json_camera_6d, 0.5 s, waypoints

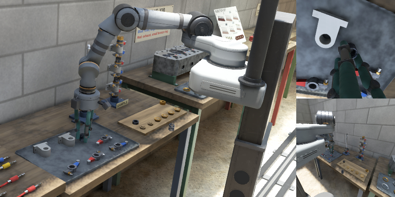R -263 156 1629, -13 92 37, -42 -38 82, 33. Base. Camera 812, 12 -92 -37
{"arm": {"position": [-0.263, 0.156, 1.629], "rotation": [-0.898, 0.051, -0.437, -0.421, -0.383, 0.822], "gripper": 0.033}, "base": [0.000, 0.000, 0.000]}

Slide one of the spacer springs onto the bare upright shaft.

{"arm": {"position": [-0.247, -0.039, 1.636], "rotation": [-0.870, 0.075, -0.487, -0.476, -0.384, 0.791], "gripper": 0.031}, "base": [0.000, 0.000, 0.000]}
